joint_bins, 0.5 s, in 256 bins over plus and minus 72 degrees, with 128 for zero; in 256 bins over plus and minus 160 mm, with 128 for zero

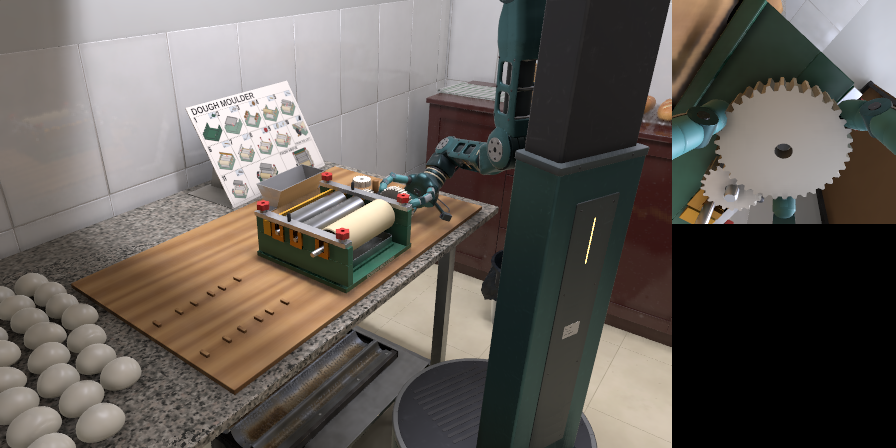R joints 8 -11 89 46 -99 -127, 217 185 96, -39 92 -1, -16 -6 99, 81, tips 0 -49 152, 42 25 152, -42 24 152. Torso joints 715. Base. Camera -788 871 644, 80 -41 -44, -46 -89 -1

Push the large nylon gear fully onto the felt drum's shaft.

123 126 130 130 132 131 115 128 128 128 128 128 128 128 128 128 128 128 128 128
